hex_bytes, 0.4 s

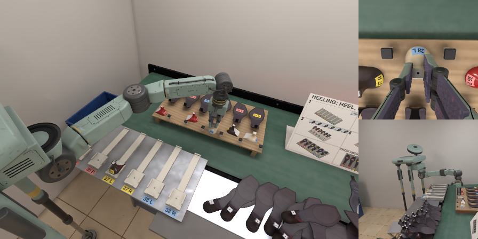R 200 685 665, 1 100 1, -92 0 40, 15. Base. Camera 783, 2 70 71, 100 -3 0

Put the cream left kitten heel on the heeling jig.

8008056F57F4808800F06800800800
